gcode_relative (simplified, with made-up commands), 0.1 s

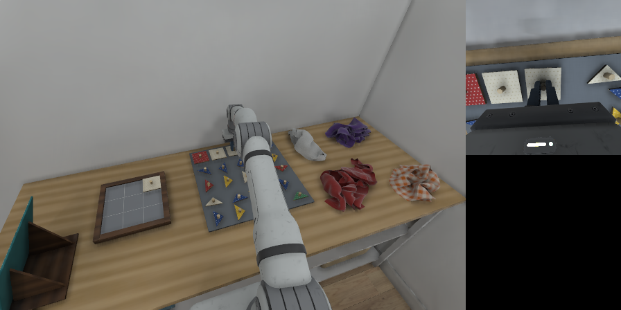R 816 -127 829, 10 0 -99, 1 -100 0, 11. Base. Camera 3 126 1577, 70 -21 -68, -29 -96 0

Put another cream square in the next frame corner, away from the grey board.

G91 G1 X0.0 Y0.0 Z4.0 A0.0 B0.0 C0.0 S0.0
